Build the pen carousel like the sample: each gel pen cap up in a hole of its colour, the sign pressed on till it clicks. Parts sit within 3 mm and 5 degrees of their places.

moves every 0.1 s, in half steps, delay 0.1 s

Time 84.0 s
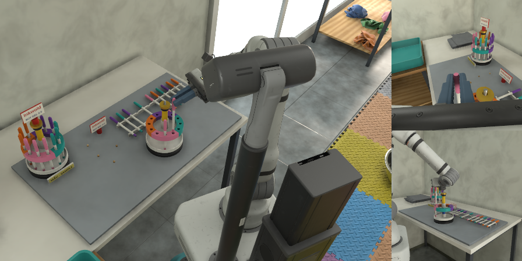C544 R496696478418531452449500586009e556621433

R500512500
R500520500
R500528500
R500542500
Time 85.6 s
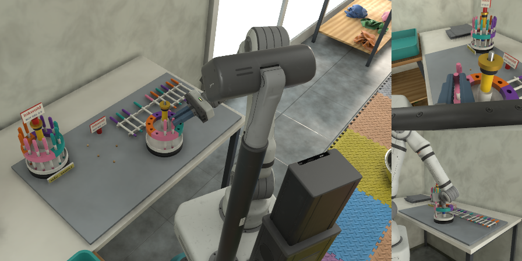C544 R496718478418531452450501587012e553624451

hold
hold
hold
hold
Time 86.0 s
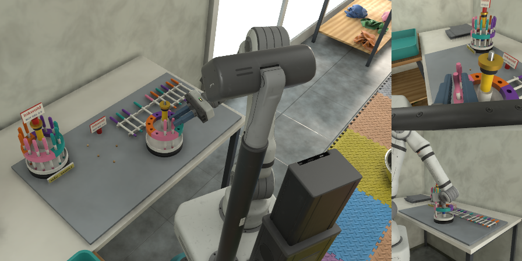C544 R496718478418531452450501587016e553624451

R521490512
R542484525501500498506
R547486536501504492500
R533494539498510482500
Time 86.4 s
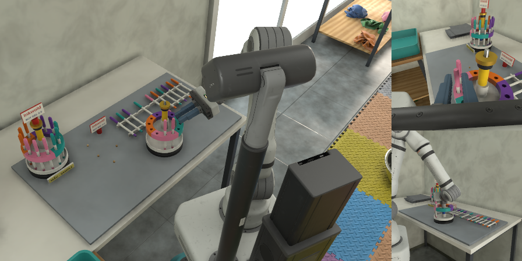C544 R501716482418532453450501587016e555624450

R514504550497516473500
R500512559496518469500
R488518564497518467500
R480522563497520467500
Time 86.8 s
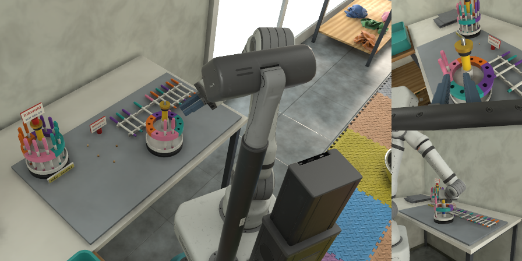C544 R504717493421547461461511592022e556623449

R472524560497520467500
R469526559497520465500
R464528555497520465500
R461526552499520468500
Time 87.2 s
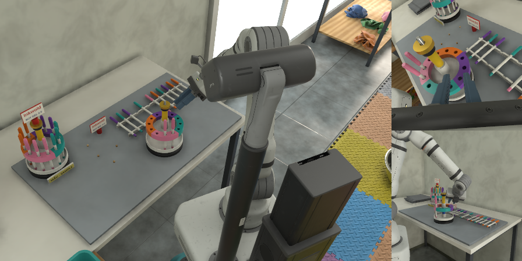C544 R498722505430565470478521595022e553624451

R456528548499520468500
R454528545497520465500
R452528540497522465500
R449528537497522467500
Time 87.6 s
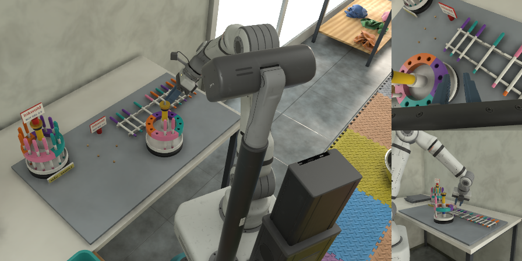C544 R487729516446581479501525597022e546627457

R446528532497520467500
R446528528497520467500
R443526522497520467500
R443526518497520467500
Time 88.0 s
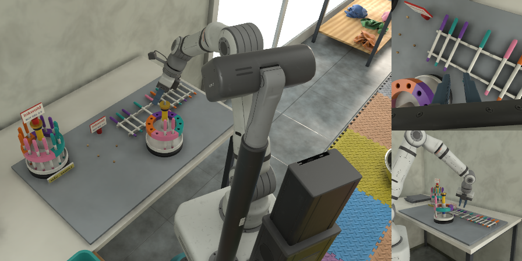C544 R476735522464592483520525595022e536631462

R442526515497520467500
R443526512497520467500
R442524507497520467500
R441524505497520467500
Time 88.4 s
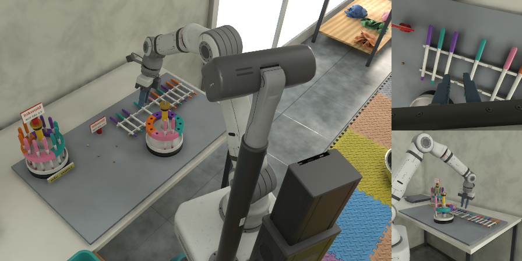C544 R463740524485598485539520590022e523638468

R441522500497520465500
R442520496497520465500
R443518493497520467500
R446518490496520469500
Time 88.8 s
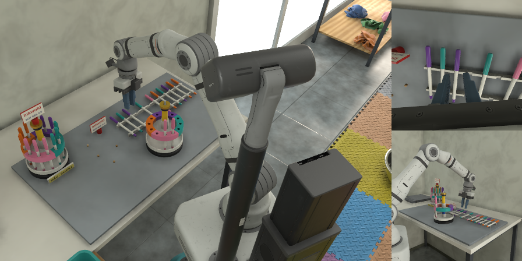C544 R453744524504599484553511584022e512646472

R455514488497518471500
R465510490499516474500
R481504493500510483500
R492504497499506491500
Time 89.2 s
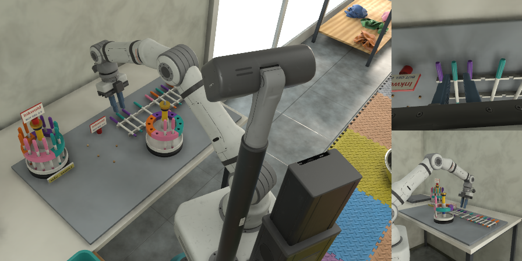C544 R444747522523595481565500576022e498659476

hold
R500500500
hold
hold
R500516500
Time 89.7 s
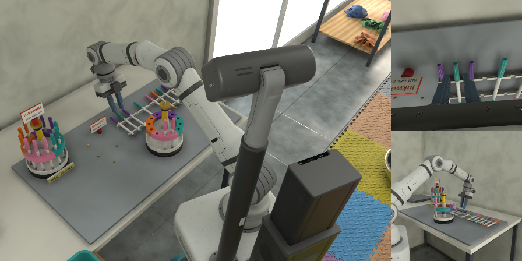C544 R443747522524595480566500575022e497660476

R501532498
R501538498
R500530500
R500516500
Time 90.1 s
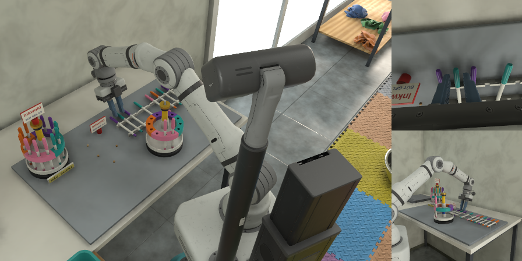C544 R443753521523595480566500575022e496662477

hold
hold
R500500500500500500485
hold
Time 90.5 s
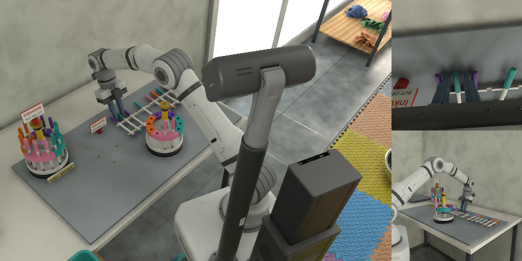C544 R443754521523595480566500575022e496663477

hold
hold
hold
hold
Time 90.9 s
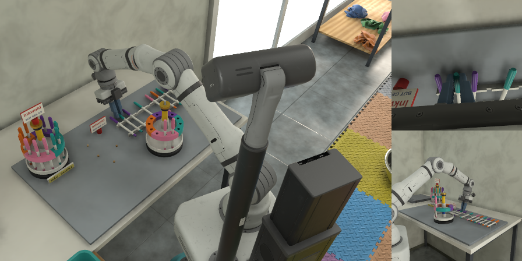C544 R443754521523595480566500575009e496663477

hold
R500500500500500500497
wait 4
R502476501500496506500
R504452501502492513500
